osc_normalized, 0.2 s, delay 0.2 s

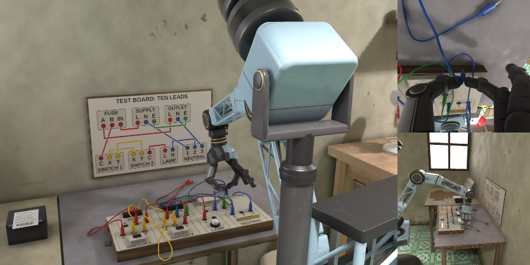R 671 -193 892, -20 -6 -98, -19 -98 10, 4, tips 0 -17 158, 30 100 174, 0 11 161, -30 101 173. Camera -469 645 1519, 82 -51 -27, -53 -85 0

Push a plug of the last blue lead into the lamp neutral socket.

[0.013, -0.004, 0.111, 0.000, 0.000, 0.000, 1.00, 0.000, 0.007, -0.003, 0.000, -0.025, 0.011, 0.000, -0.007, -0.003, 0.000, -0.022, 0.010]
